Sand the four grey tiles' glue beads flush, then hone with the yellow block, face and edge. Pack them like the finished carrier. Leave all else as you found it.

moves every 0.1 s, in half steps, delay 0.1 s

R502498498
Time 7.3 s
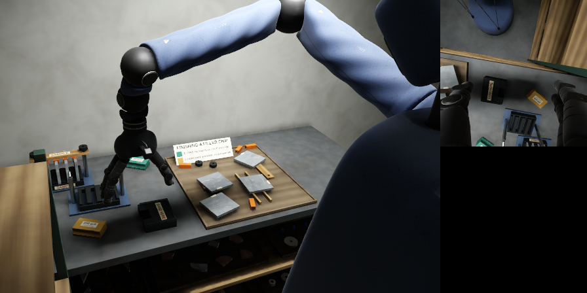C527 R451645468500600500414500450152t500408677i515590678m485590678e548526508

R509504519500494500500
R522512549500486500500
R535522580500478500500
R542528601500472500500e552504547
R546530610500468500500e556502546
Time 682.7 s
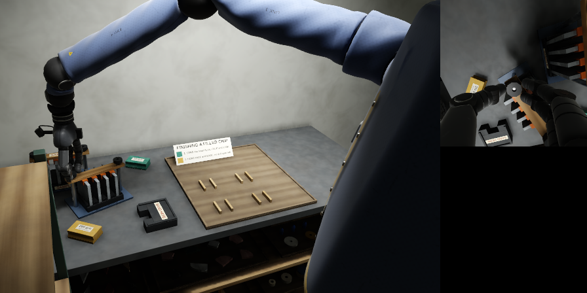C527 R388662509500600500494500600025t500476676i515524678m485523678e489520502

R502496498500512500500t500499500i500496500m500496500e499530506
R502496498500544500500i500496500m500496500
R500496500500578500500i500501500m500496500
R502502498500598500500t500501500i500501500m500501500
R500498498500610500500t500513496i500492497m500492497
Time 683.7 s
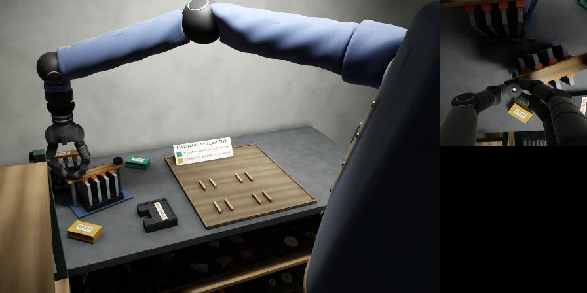C527 R387662509500600500599500513017t500478675i515518676m485518677e492538510

R502496500500590500500e495532493
R502496502500598500500
R502496502500604500500
R504496501500604500500
R504496501500604500500
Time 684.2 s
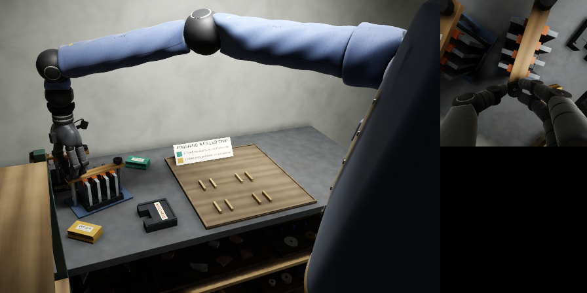C527 R387662509500600500570500428017t500478675i515518676m485519677e494546512

R504496501500602500500
R504496499500602500500
R504496499500602500500
R504496499500600500500
R504496499500598500500e492522489
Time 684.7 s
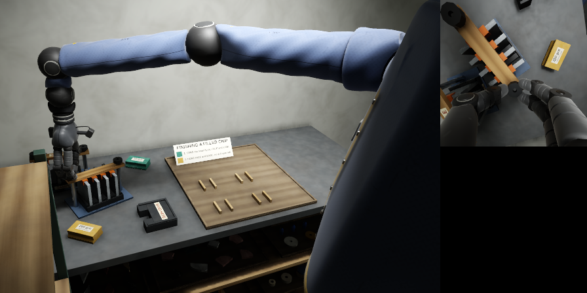C527 R388661510500600500472500404017t500479675i515519677m485519677e495554513

R506496499500596498500
R504496499500572500500e492510487
R504496499500540500500e490494489
R504496499502518500500
R502496500502508500500e488490486
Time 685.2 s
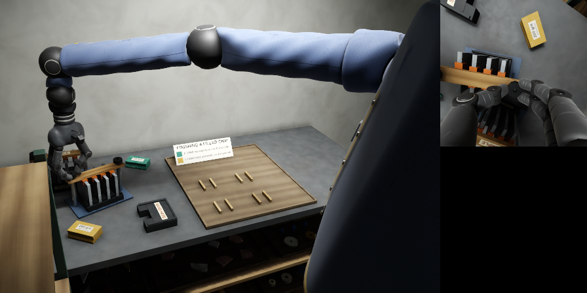C527 R388661509500600500432500426017t500479675i515519677m485519677e495554514

R502496500
hold
hold
R504496499500520500500e490494485
R504496499500540500500e488484486
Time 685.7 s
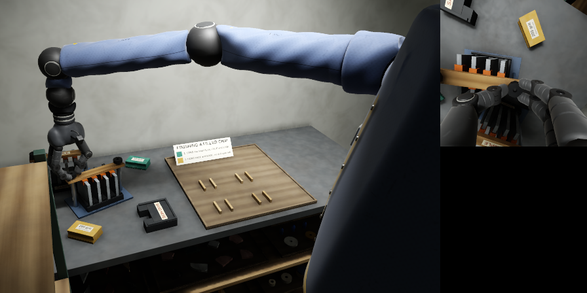C527 R388661509500600499424499435017t500479675i515519677m485519677e495552514

R502496500502548500500e487480484
R504494499502546500500
R502496500500530500500t500525488i500478491m500477490
hold
hold
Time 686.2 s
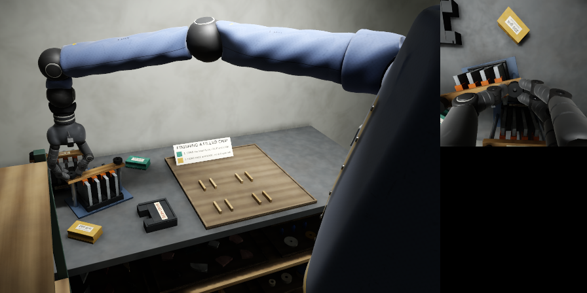C527 R388662509499600499409499458017t500479675i515519677m485519677e495550514

hold
R502496500502520500500
R502496500502542500500e484468478
R502496500500550500500e484460478
R502496500500546500500e487482482
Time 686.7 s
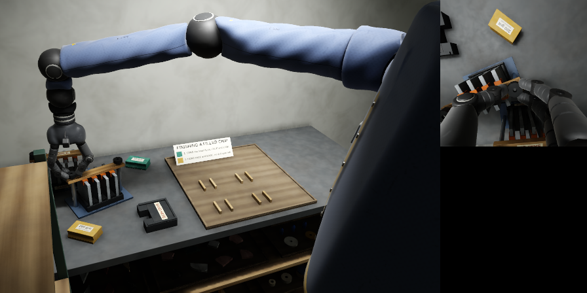C527 R388662509500600500402500482017t500479675i515519677m485519677e494545513

R504494497500528500500
hold
hold
hold
R504494497500522498500
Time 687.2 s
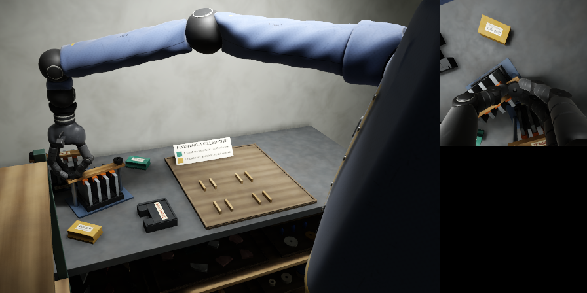C527 R388662510499600500400499497017t500479675i515519677m485519677e494544513

R501494496500542498500e487502482
R501496496500550500500
R503494495502546500500
R503494495500530500500
hold
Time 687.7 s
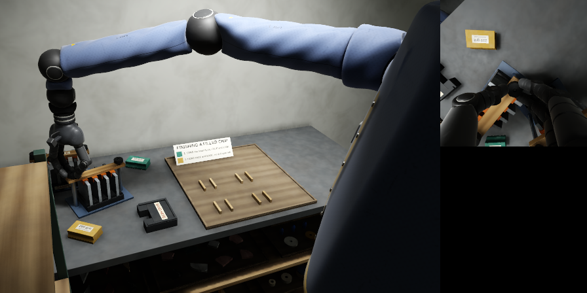C527 R388662509499600500405499533017t500479675i515518677m485519677e495545514

hold
R501494496500522498500e484500478
R501494496500544498500
R501494496500550500500e489512483
R501496496500548500500
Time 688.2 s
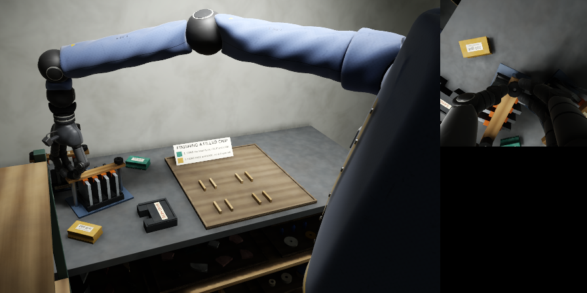C527 R388661509500600500419500558017t500479675i515518677m485519677e494545514

R501496496500530500500
R503494495500512500500
hold
hold
Rt500519492i500485494m500482493
Rt500507498i500495498m500494498
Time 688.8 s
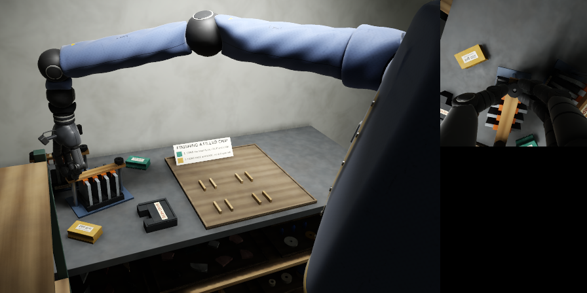C527 R388662509500600500424500565018t500479675i515518677m485520677e495545514

R503492495t500499500i500501500m500501500
R503490495500494500500t500498500i500502500m500502500
R502492498500458500500t500497500i500503500m500502500
R502492498502416500500t500496500i500503500m500503500
R502494498502398500500t500494500i500506500m500505500
R502494498500396500500i500506501m500505500e485470480
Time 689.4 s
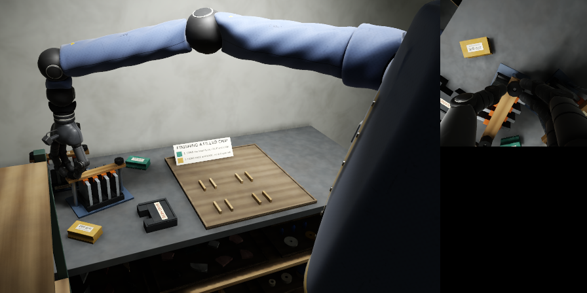C527 R389660509500600500402500519028t500473676i515523677m485525678e494541513

R500498498500394500500t500498501m500503500
R500496498502390502500t500499501
R500498500502390502500i500501500e486474478
R500494500500390500500
R499496496500390500500
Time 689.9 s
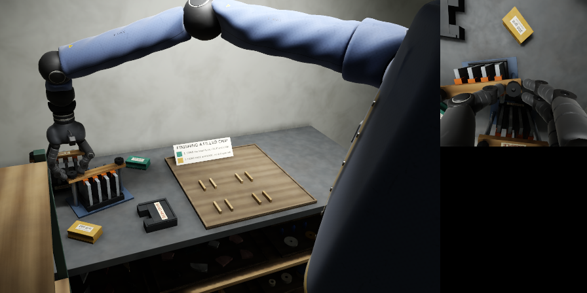C527 R388660510500600500425500433035t500470677i515528678m485528678e492531509

R501500496502386502500e485474470
R500498498502386502500
R499498496502386500500
R499496496500406500500e483480468
R503500495500452500500
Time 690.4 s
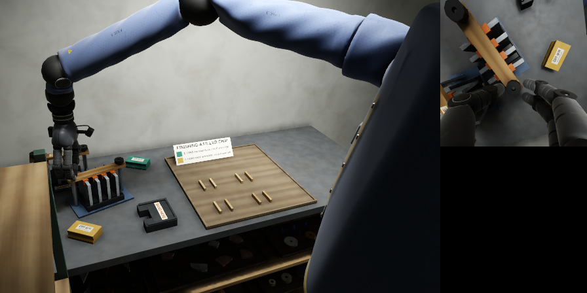C527 R388661510500600500528500404035t500470677i515528678m485528678e489521502

hold
hold
hold
R500496498t500505500i500495500m500495500
R500496498500504500500e496524499
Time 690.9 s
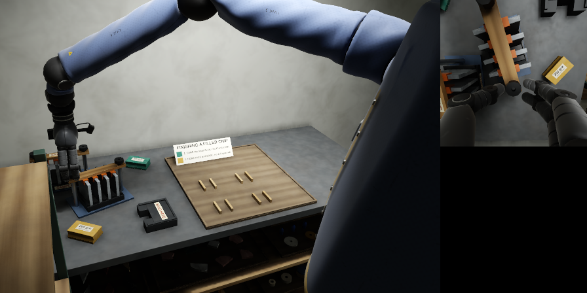C527 R388661510500600500533500406035t500471677i515528678m485528678e489520502

R501496496500508500500t500505500i500495500m500495500e499528504
R504498497500508500500t500501500i500495500m500495500e499528504
R503498495500506500500i500495500m500495500e496526501
R501498496500508500500t500499500i500495500m500495500e496530501
R502498498500520500500i500495500m500495500e499542506
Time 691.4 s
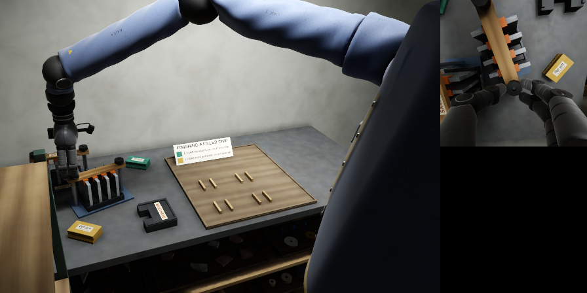C527 R388661510500600500527500404024t500474677i515521678m485520678e490524504

R502498498500534500500i500500499m500495500e502554514
R502498500500542500500i500501500m500495500e502560514
R502498500500540500500t500507498i500495499m500496499
R502498500502524500500t500518494i500485496m500488495
R502496498502508500500t500528488i500477491m500480490
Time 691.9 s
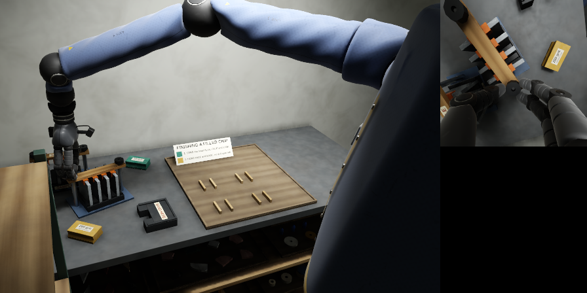C527 R388661510499600499497499400021t500475677i515519678m485517679e492532509

Rt500530486i500475489m500476488
Rt500530486i500475489m500476489
R502496498500504500500
R502496498500522500500
R502496498500542500500
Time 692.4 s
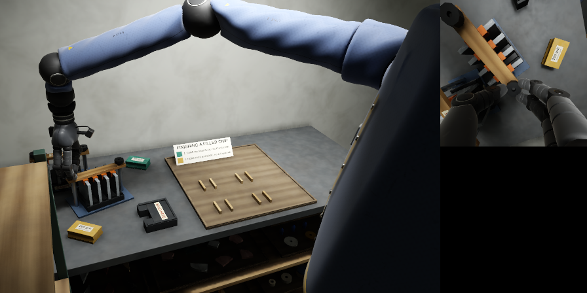C527 R388661510500600500490500401018t500476676i515518678m485516678e492533509

R504496497500552500500
R504496497500550500500
R504496497500532500500
hold
hold
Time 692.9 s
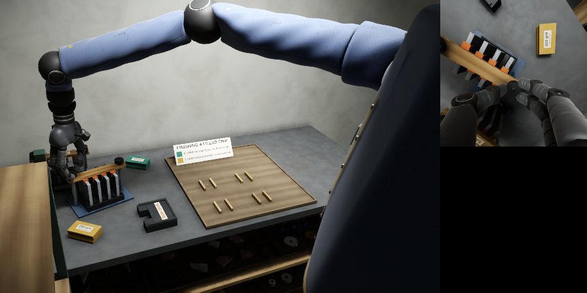C527 R388661510500600499460499409018t500476676i515518678m485516678e493537511

R504496497500524500500
R504496497500546500500
R504496497500554500500
R504496497500552498500
R504496497500534498500e488516486
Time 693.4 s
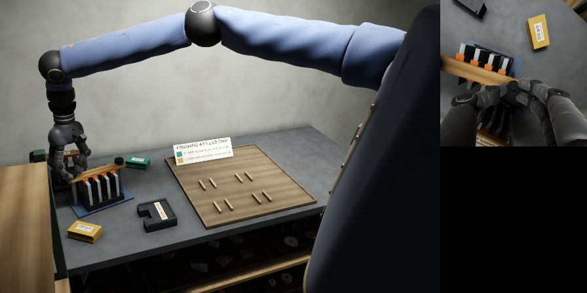C527 R388661510500600499432499427019t500476676i515518678m485517678e494540512

R503496495502516500500
hold
hold
R503496495500526500500
R503496495500546500500
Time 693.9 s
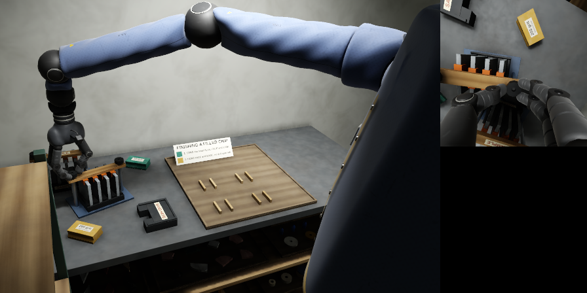C527 R388661510500600500424500435019t500476676i515517678m485518678e494541513

R504496497500554500500
R502498500500552498500i500478490m500471487
R502498502500532498500
Ri500482491m500469486
R502496502500504500500
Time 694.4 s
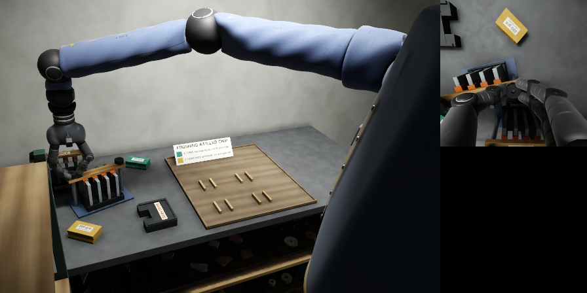C527 R388661509500600500407500462017t500477676i515513677m485520679e494544513

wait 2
Rt500522491i500486494m500476491
Rt500508497i500495498m500492497
Rt500499500i500501500m500501500
Rt500498500i500502500m500502500
Rt500497500i500503500m500502500
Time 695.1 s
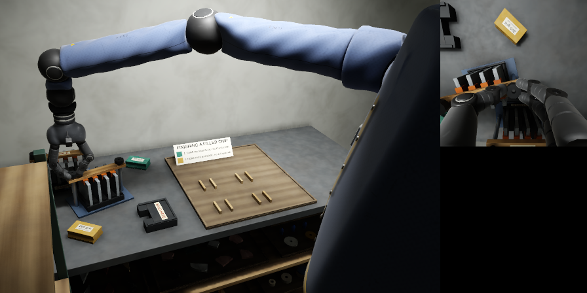C527 R389661509500600499407500463020t500476676i515515678m485522679e494544513

Rt500496500i500503500m500503500
Rt500491500i500515499m500510499
Rt500494500i500517499m500508499
Rt500497500i500517499m500505499
Ri500505500
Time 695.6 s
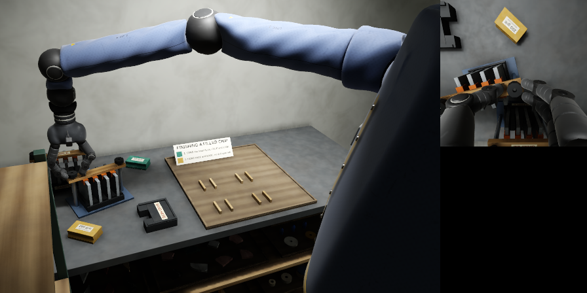C527 R389661510500600499407500464040t500467676i515530677m485531678e494544513

R501494496i500499501
R501476496i500496501
R501456496
R501448496
R504454497e492456485
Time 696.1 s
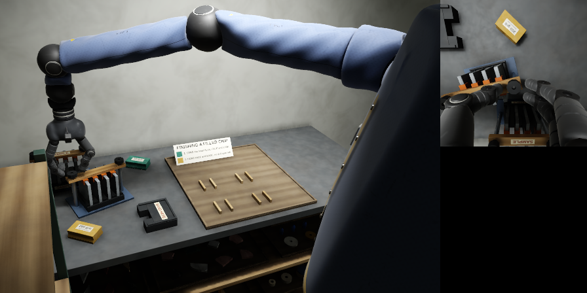C527 R388654510500600500407499463041t500468676i515531678m485531678e495540514

R502468498
R502482498
R503496495
R502496498
hold
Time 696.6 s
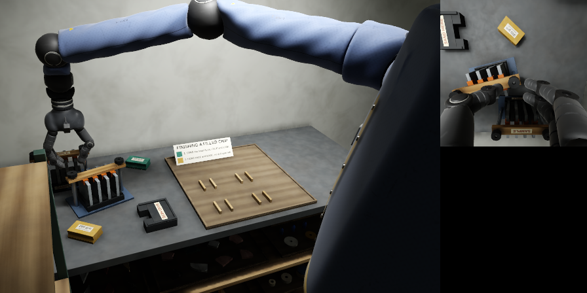C527 R388650510500600500407500463040t500468676i515531678m485531678e495534513

hold
hold
hold
R524486482t500495500i500505500m500504500
R549474466t500487500i500513500m500513500
R572462452t500479500i500521500m500521500e544452548
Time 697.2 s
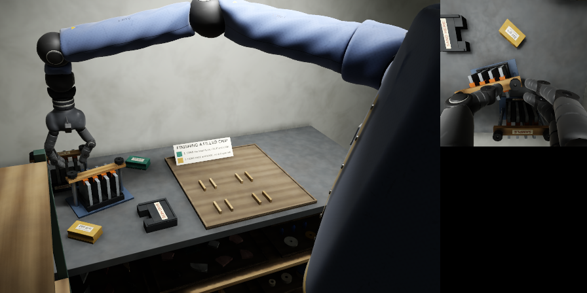C527 R395647505500600500407500463055t500460676i515538678m485538678e499531519

R586456442t500475500i500525500m500526500e548440545
R595452435i500519500e550450545
R595454433e546450535
R591454435e541442526
R587456438e538452524
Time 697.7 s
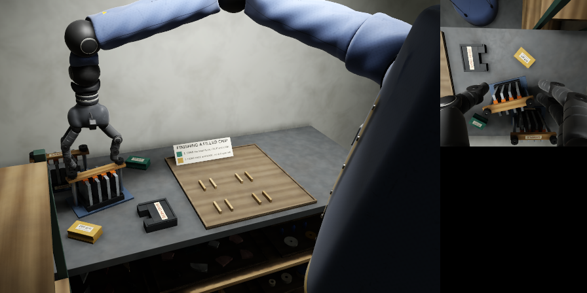C527 R418636491499600501407499463099t500439676i515560678m485560678e514514531

R571462448
R553474463
R531484477
R516492487
hold
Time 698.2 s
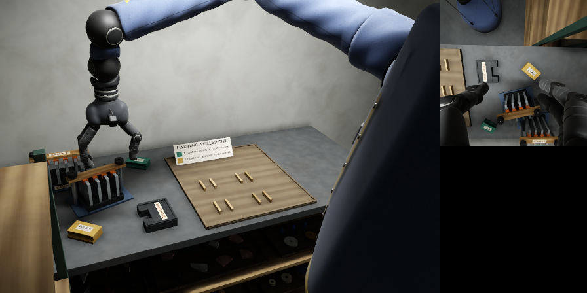C527 R430630483499600500407499463099t500438676i515560678m485561678e520509535

R501496496
R501496496
hold
hold
hold
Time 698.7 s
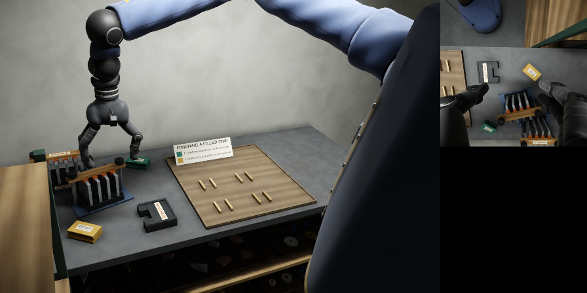C527 R430630482500600500407500463099t500438676i515560678m485561678e520509535

hold
hold
hold
hold
hold
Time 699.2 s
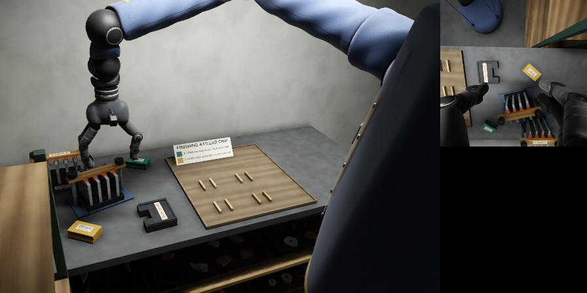C527 R430630482500600500407500463099t500438676i515560678m485561678e520509535

done
